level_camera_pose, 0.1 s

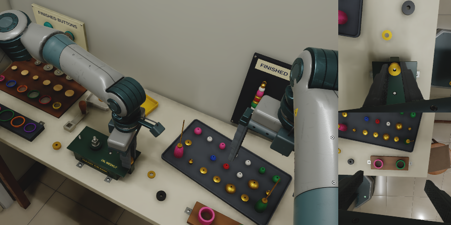R 230 530 312, 0 100 0, 83 0 -55, 128. L -60 760 472, 0 100 0, -32 0 -95, 24. Camera 822, 5 76 65, 100 -7 0
R558632328500600500583500445128 L485690368500600500468500405024

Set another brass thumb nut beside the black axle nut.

R557632328500600500583500445128 L485689368500600500530500404000
